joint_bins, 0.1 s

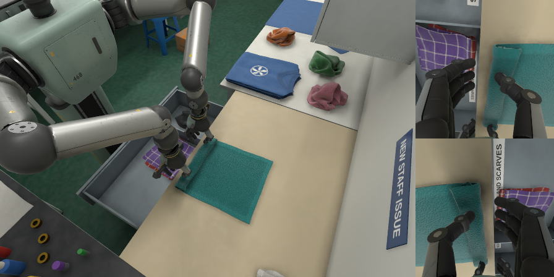R joints 100 20 -117 99 -64 7 -12, 507 -82 830, -1 3 -100, -100 0 1, 33, tips 0 -26 145, 23 25 146, 0 25 147, -23 24 147. L joints 103 20 -120 100 -62 9 -11, 503 92 830, -3 -1 -100, 100 1 -3, 33, tips 0 26 145, 23 -24 146, 0 -25 147, -23 -24 147. Torso joints 693. Base. Camera 832 -357 1592, -32 49 -81, 87 49 -4

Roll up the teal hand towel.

127 128 127 127 129 127 127 65 128 128 128 128 128 128 128 128 128 128 128 128 127 127 128 126 129 128 127 66 128 128 128 128 128 128 128 128 128 128 128 128 128 128 128 128
